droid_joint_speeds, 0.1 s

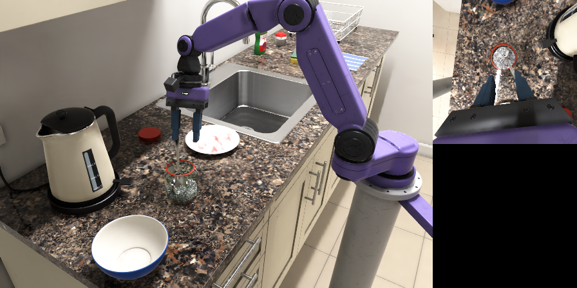R joints -14 53 28 91 20 68 65, 472 -162 145, 13 30 -94, 92 -40 0, 42. Camera 565 612 624, -18 -82 -54, -98 22 0

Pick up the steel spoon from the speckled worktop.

[-0.13, -0.11, -0.12, -0.03, -0.29, 0.04, 0.23, 0.55]
